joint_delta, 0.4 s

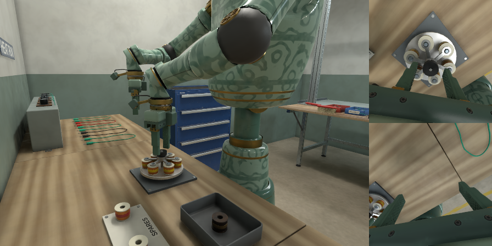R joints 46 37 -68 99 87 -105 94, 407 -181 171, 1 0 -100, -9 -100 0, 110. L joints 45 26 -84 94 75 -93 -119, 346 96 94, 0 0 -100, -62 -79 0, 52. Torso joints 511. Base. Camera 437 715 320, -25 -94 -23, -97 25 1

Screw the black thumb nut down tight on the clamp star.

R500500500500500500501500 L503618523647537454730522
